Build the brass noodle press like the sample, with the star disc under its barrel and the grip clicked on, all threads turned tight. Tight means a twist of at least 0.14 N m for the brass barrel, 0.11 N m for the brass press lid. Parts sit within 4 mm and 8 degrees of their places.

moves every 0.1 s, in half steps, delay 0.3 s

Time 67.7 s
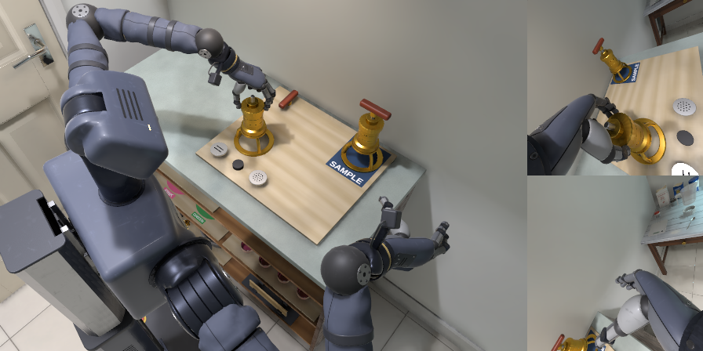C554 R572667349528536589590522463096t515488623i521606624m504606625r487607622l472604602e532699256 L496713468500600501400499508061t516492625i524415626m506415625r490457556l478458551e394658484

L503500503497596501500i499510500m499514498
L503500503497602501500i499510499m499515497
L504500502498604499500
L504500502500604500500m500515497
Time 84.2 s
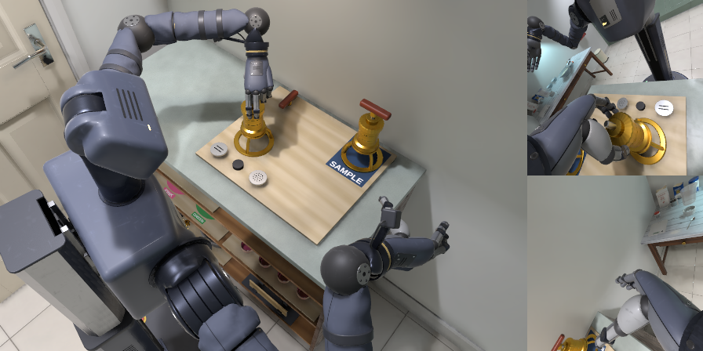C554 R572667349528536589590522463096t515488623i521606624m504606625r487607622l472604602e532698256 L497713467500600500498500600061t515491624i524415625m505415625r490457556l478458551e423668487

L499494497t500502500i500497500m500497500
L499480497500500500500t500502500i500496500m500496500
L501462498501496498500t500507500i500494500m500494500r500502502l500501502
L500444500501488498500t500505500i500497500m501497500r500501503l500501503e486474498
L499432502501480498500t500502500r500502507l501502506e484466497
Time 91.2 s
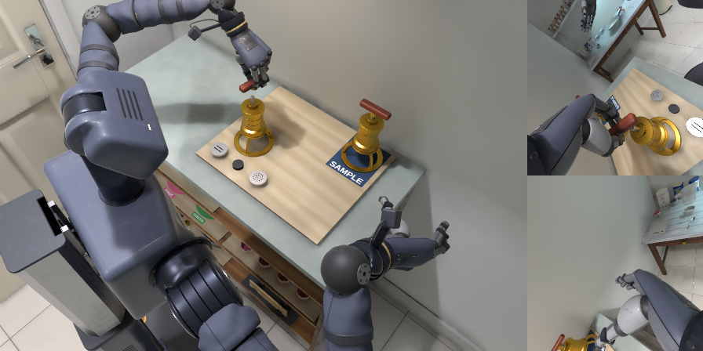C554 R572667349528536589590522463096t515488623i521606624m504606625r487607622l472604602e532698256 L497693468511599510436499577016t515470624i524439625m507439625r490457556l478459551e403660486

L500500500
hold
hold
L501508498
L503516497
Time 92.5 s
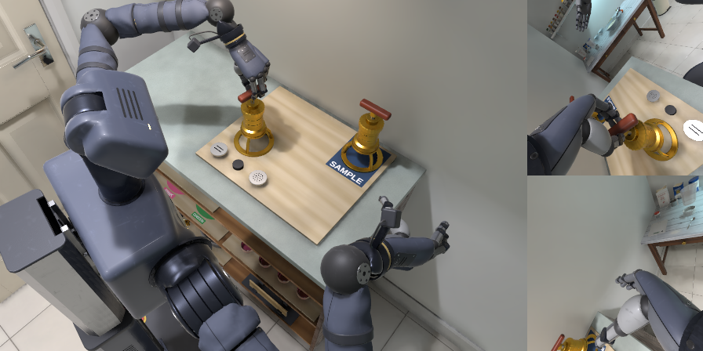C554 R572667349528536589590522463096t515488623i521606624m504606625r487607622l472604602e532698256 L497699467511599509436500577016t515470624i524439625m507439625r490457556l478459551e401663486

L500514500
L500514500
L500520500
L502526501
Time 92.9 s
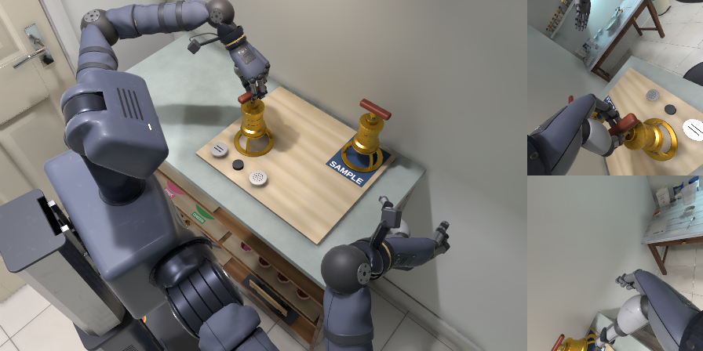C554 R572668349528536589590522463096t515488623i521606624m504606625r487607622l472604602e532698256 L497701467511599509436500577016t515470624i524439625m507439625r490457556l478459551e401663486

L502530501
L502534501
hold
hold
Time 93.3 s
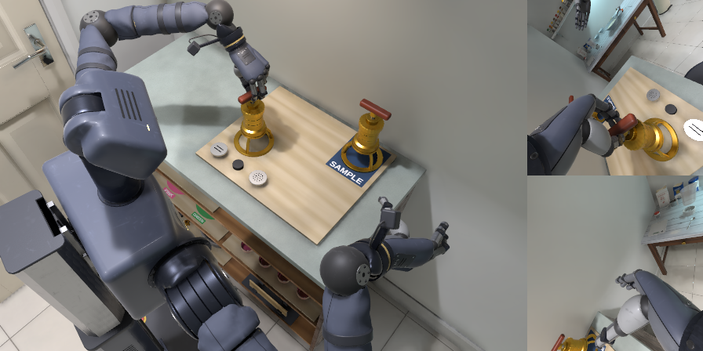C554 R572667349528536589590522463096t515488623i521606624m504606625r487607622l472604602e532698256 L497701467512599509436501577015t515470624i524440625m507440624r490457556l478459551e400664486

hold
L499514502
L499500502
L500490500e503490499
L500480500e501484498
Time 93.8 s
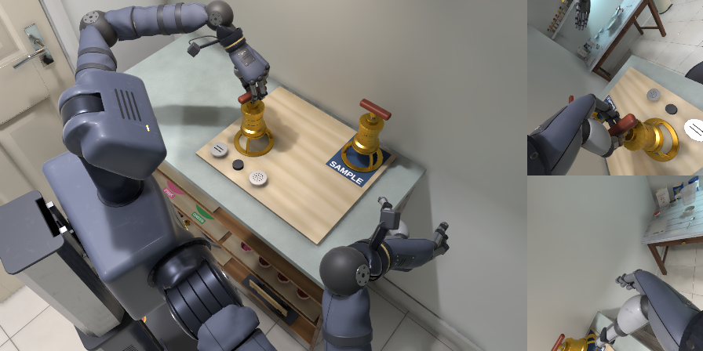C554 R572667349528536589590522463096t515488623i521606624m504606625r487607622l472604602e532698256 L497702466513599510436501577015t514471624i523441625m507440623r490457556l478459551e400664486

L498468499
L498464499
L500470500
L502476501
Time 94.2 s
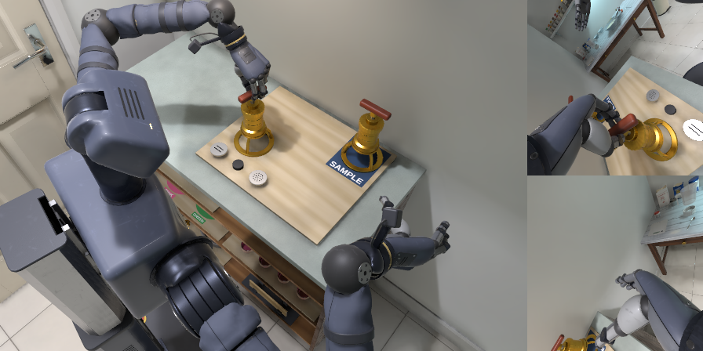C554 R572668350528536589590522463096t515488623i521606624m504606625r487607622l472604602e532698256 L497700467511599509436500577016t515471624i524440625m507440624r490457556l478459551e401663486

L500486500
hold
L499498497
hold
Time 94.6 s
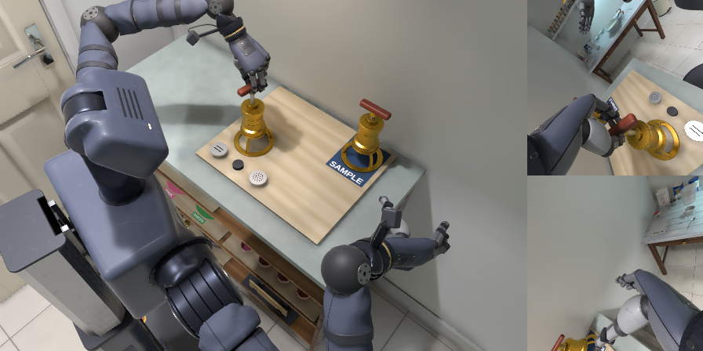C554 R572668349528536589590522463096t515488623i521606624m504606625r487607622l472604602e532698256 L497694467511599509436500577016t515471624i524440625m507440624r490457556l478459551e402661486

L500500500
L500510500
L498522499
L498532499
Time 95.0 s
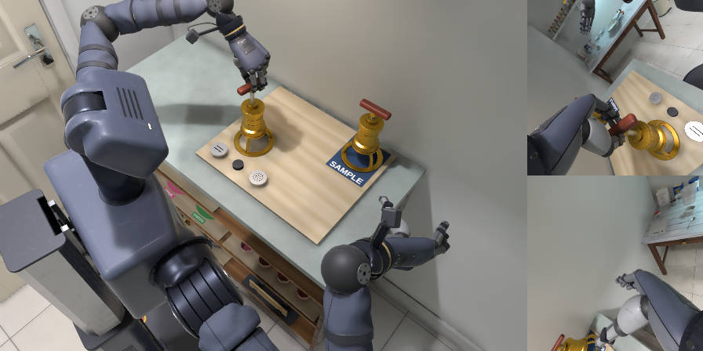C554 R572667349528536589590522463096t515488623i521606624m504606625r487607622l472604602e532698256 L497693467511599509436500577016t515471624i524440625m507440624r490457556l478459551e402661486

L500532500
L500524500
L498514499
L498506499
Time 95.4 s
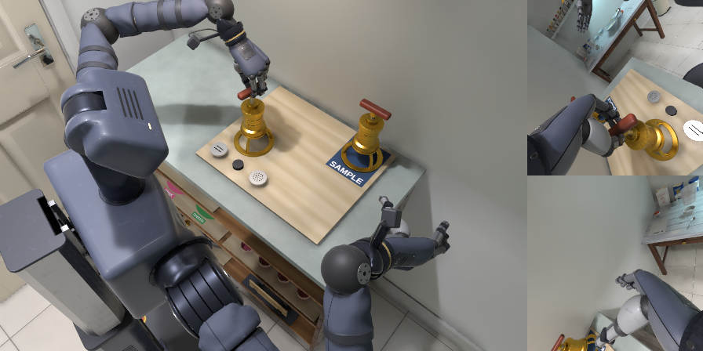C554 R572668349528536589590522463096t515488623i521606624m504606625r487607622l472604602e532698256 L497699467511599509436500577016t515471624i524440625m507440624r490457556l478459551e401662486

hold
hold
hold
Lt501481494i498509497m499508497
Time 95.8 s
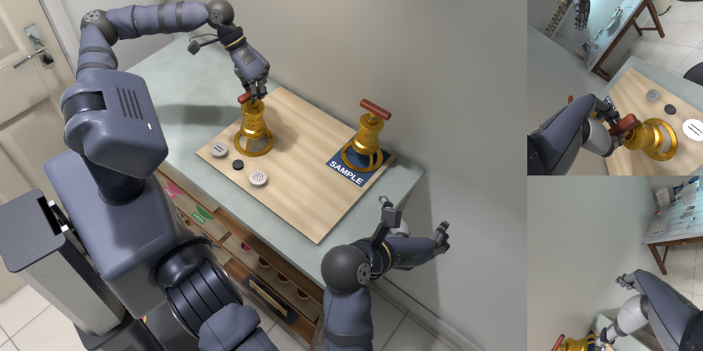C554 R572667349528536589590522463096t515488623i521606624m504606625r487607622l472604602e532698256 L497701467511599509436500577016t515471624i524440625m507440624r490457556l478459551e401664486

L501500498t499500500i500501500m500501500
L501498498t500501500i500498500m500499500
L500494500t500502500i500497500m500497500
L500480500t501502500i500496500m500496500
L500464500t500506499i500492500m500492500r500501502l500501501
L498446499505500493500t501515499i500484500m500484500r500503503l501503503
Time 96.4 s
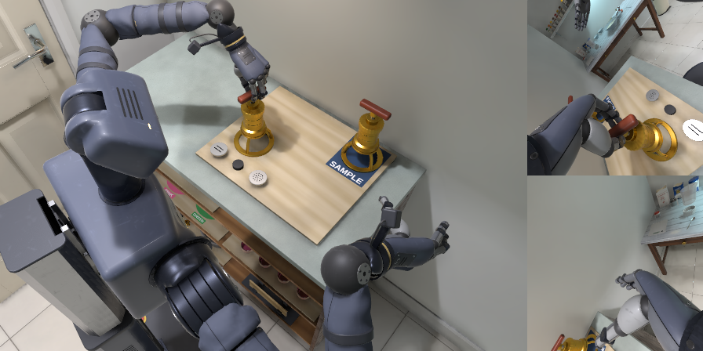C554 R572668349528536589590522463096t515488623i521606624m504606625r487607622l472604602e532698256 L497701466511599509436500577019t514474624i524439625m507439624r490457556l478459551e401663486

L496434500511500483500t500516500i500481500m500482501r500502506l501502505e483480493
L484438506515500476500m500487501r500501504
L472452514516500472500t500504500
L457470525519500471500t500501500m500498500r500500502l500500502
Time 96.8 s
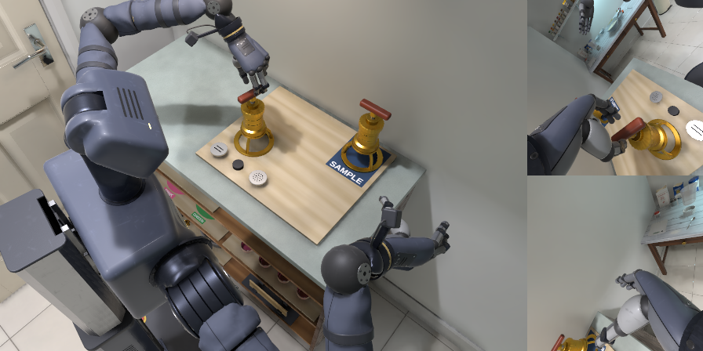C554 R572668349528536589590522463096t515488623i521606624m504606625r487607622l472604602e532698256 L497692467515598511436501577044t515484624i524425625m507425624r490459558l478461553e401662486

L447484534519500471500
L440494540517500470500r500500502l500500502
L437500543517500470500r500500502l501500502
L434502544519500471500r500500502
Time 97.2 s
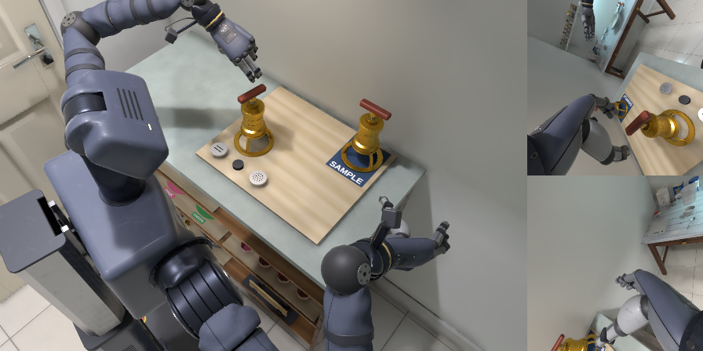C554 R572668349528536589590522463096t515488623i521606624m504606625r487607622l472604602e532698256 L491683471534591524437504577060t515491624i524416625m507416625r490460563l478461557e389663484

L434502544519500471500r500500502
L439504542518500473500l500500501
L445504538515500476500
L459504531511500483500
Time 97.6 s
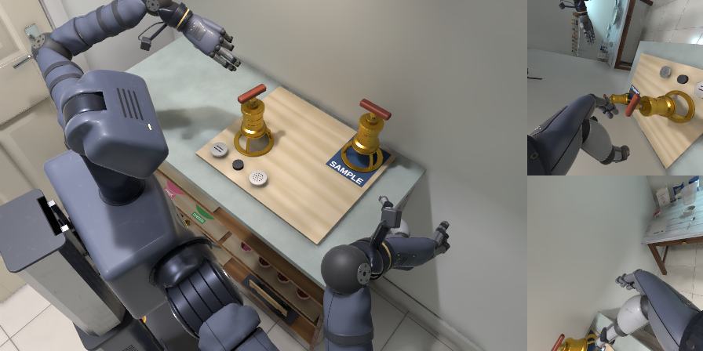C554 R572667349528536589590522463096t515488623i521606624m504606625r487607622l472604602e532698256 L478682481553577535438507578061t515491624i524416625m507416625r490460565l479461559e369672476

L472502521507500488500e476524475
L487500510505500493500
L497500503
hold
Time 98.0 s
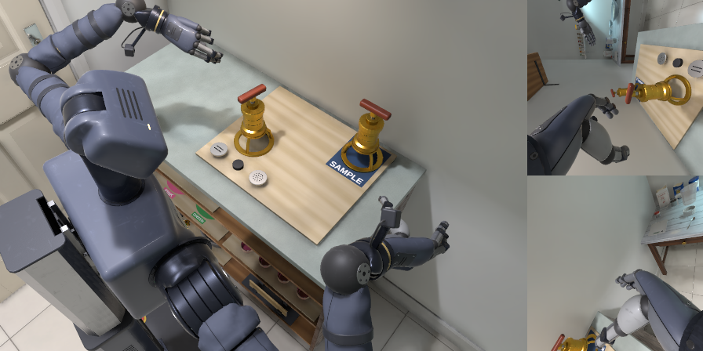C554 R572667349528536589590522463096t515488623i521606624m504606625r487607622l472604602e532698256 L468682488565564542439509579061t515491624i524416625m507416625r490460566l479461560e355680465

hold
hold
hold
hold
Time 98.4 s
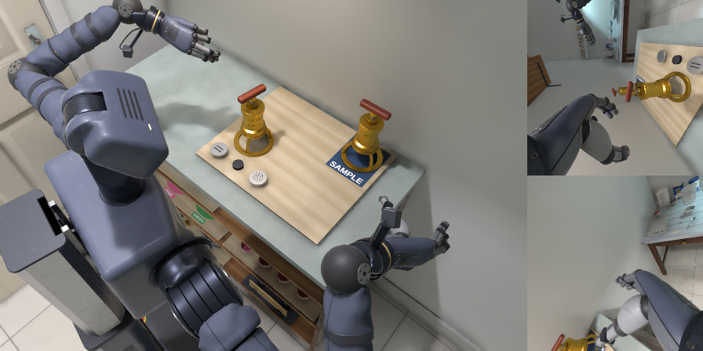C554 R572668349528536589590522463096t515488623i521606624m504606625r487607622l472604602e532698256 L467682489566561543439509579061t515491624i524416625m507416625r490460566l479461560e354682463

hold
hold
hold
hold
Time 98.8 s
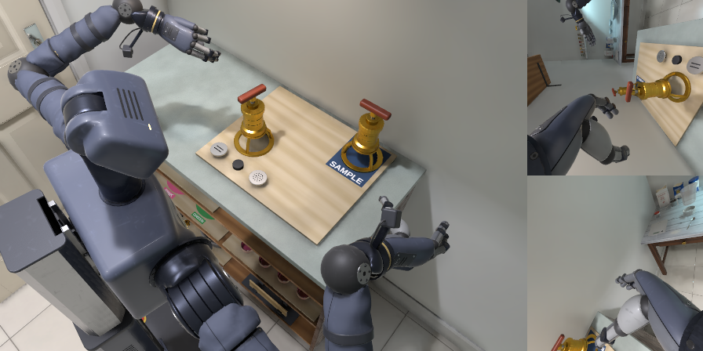C554 R572668349528536589590522463096t515488623i521606624m504606625r487607622l472604602e532698256 L467682489566562543439509579061t515491624i524416625m507416625r490460566l479461560e354682464

hold
hold
hold
hold
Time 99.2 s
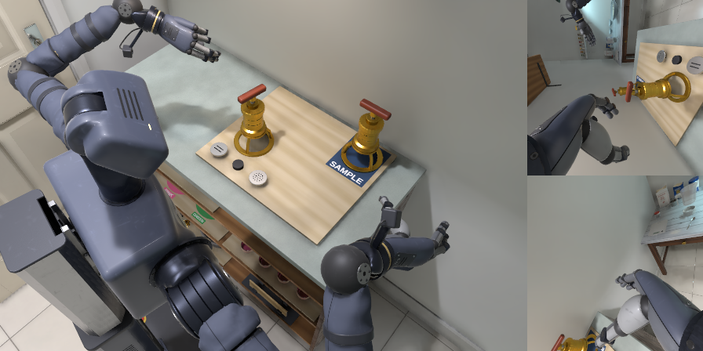C554 R572668349528536589590522463096t515488623i521606624m504606625r487607622l472604602e532698256 L467682489566562543439509579061t515491624i524416625m507416625r490460566l479461560e354682464

done
